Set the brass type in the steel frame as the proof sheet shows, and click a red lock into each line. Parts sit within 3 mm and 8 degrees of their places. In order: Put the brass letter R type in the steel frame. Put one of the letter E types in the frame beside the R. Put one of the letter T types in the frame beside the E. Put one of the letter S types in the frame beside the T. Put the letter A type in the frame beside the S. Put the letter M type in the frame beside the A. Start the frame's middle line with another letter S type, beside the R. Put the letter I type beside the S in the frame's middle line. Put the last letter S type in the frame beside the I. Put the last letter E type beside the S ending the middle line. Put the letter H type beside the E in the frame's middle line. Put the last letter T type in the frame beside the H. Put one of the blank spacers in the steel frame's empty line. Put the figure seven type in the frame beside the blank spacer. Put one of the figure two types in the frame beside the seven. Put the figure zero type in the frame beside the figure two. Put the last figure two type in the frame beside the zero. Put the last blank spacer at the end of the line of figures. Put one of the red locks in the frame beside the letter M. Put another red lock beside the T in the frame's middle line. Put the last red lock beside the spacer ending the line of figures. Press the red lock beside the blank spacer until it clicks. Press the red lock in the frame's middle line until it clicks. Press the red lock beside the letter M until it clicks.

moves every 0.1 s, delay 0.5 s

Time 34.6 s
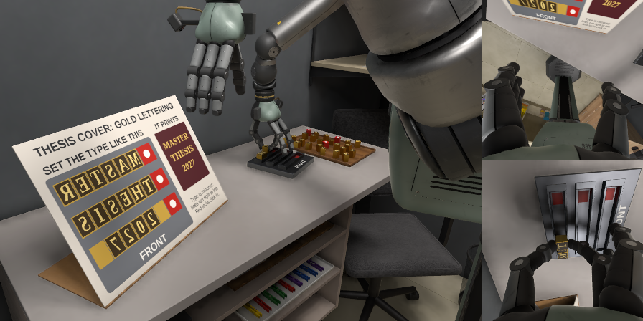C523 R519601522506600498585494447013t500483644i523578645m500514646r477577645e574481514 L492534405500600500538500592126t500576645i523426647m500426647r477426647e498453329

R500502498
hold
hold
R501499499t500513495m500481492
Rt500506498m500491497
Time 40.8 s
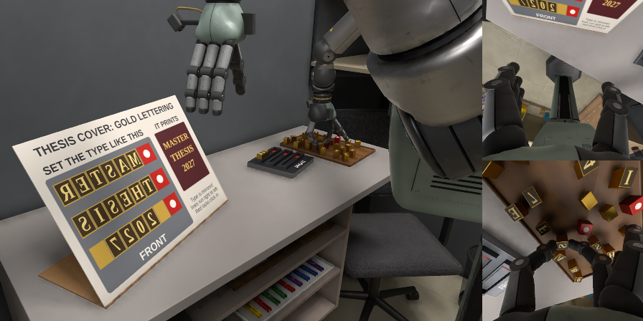C523 R568604547505600503592494538014t500484644i523594637m500515646r477591638e606475514 L492534405500600500538500592126t500576645i523426647m500426647r477426647e498453329

R453496477500528500500r500500499e467507504
R452499476500529500500i500496502r500498501
R454501476500528501500r500496502
R456502478500527501500r500495503
R462503480500523501500
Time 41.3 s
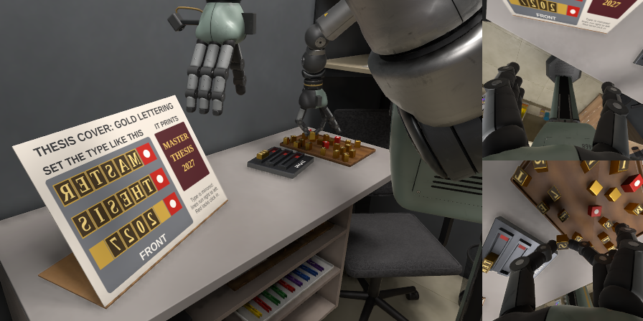C523 R554594541506600501599494511014t500484644i523583643m500515646r477586642e599473513 L492534405500600500538500592126t500576645i523426647m500426647r477426647e498453329

R471503485500518500500
R481502490500512501500
R491501494500506501500
hold
hold
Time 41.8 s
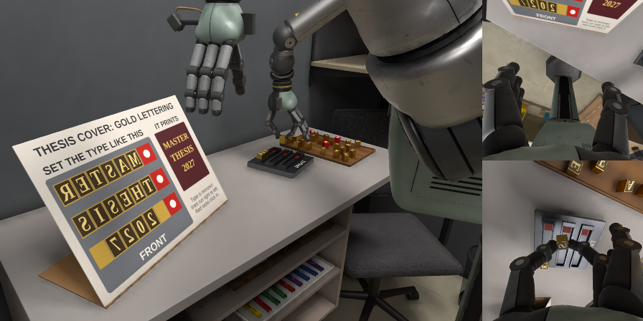C523 R528595529506600498592494461014t500484644i523578645m500515646r477582644e582478514 L492534405500600500538500592126t500576645i523426647m500426647r477426647e498453329

hold
hold
hold
hold
hold
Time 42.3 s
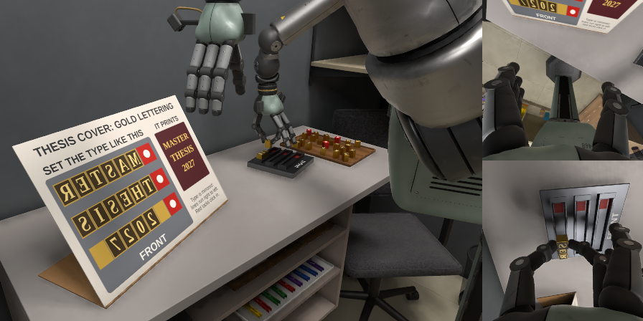C523 R521596525505600497585494447014t500484644i523578645m500515646r477580645e578479514 L492534405500600500538500592126t500576645i523426647m500426647r477426647e498453329

R500500499
R500502499501501500500
R500504499
R501505498
R501505498
R501504498
R500504498
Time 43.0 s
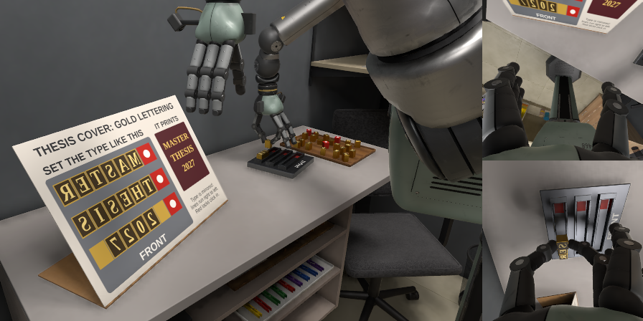C523 R521597526505600497585494447014t500484644i523578645m500515646r477580645e577479514 L492534405500600500538500592126t500576645i523426647m500426647r477426647e498453329

R500504498
R501504499
R501504499
R501504498
R500503498
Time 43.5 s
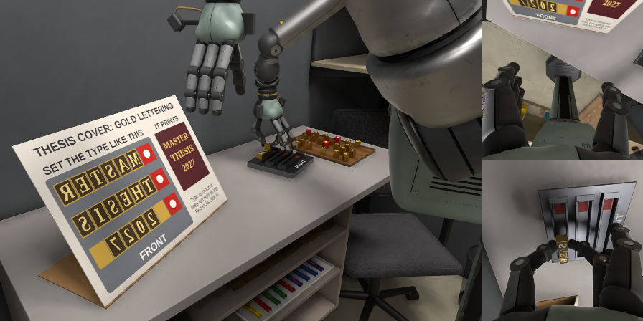C523 R521600525505600497584494447014t500484644i523578645m500515646r477580645e576481514 L492534405500600500538500592126t500576645i523426647m500426647r477426647e498453329

R500503498
R500502498
R500502498
hold
hold
